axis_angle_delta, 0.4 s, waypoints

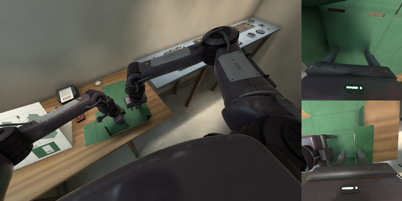R 474 -90 117, 18 6 -98, 2 -100 -6, 36. L 479 -3 17, 0 -26 -97, 100 1 0, 84. Base. Camera 117 -28 695, 52 -23 -82, -41 -91 0

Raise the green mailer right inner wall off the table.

right position: 0.2 -3.9 4.9; rotation: 0.99 0.11 0.02 0.2; gripper: 3.6
left position: 0.0 0.1 -1.5; rotation: 0.90 -0.42 0.07 0.3
base: 0.0 0.0 0.0
